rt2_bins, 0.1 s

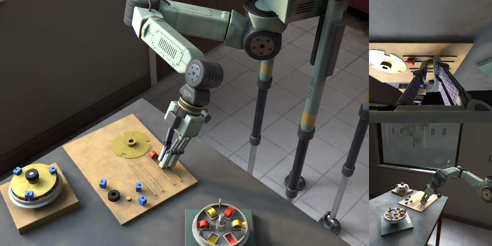R 621 243 864, 46 12 -88, -25 97 0, 13. Base. Camera 889 1048 1780, -27 -68 -68, -93 37 0

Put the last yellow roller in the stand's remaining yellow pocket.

0 128 136 139 127 130 130 254 128 128 128
